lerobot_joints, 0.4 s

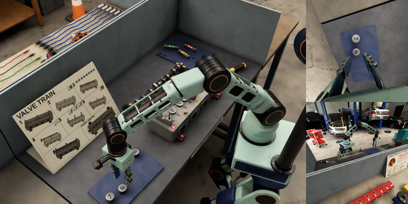R joints -38 43 3 75 -2 63 148, 483 378 99, -2 -1 -100, 95 -30 -1, 46. Torso joints 356. Base. Camera 168 913 1140, 24 -66 -72, -94 -34 0
{"j1.pos": -38.0, "j2.pos": 42.6, "j3.pos": 2.7, "j4.pos": 75.2, "j5.pos": -1.8, "j6.pos": 63.3, "j7.pos": 148.4, "grip.pos": 33, "t1.pos": 355.5, "forward.pos": 0.0, "left.pos": 0.0, "turn_left.pos": 0.0}

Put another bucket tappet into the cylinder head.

{"j1.pos": -37.7, "j2.pos": 45.5, "j3.pos": 4.1, "j4.pos": 74.8, "j5.pos": -3.2, "j6.pos": 60.3, "j7.pos": 149.8, "grip.pos": 33, "t1.pos": 355.9, "forward.pos": 0.0, "left.pos": -0.1, "turn_left.pos": 0.0}
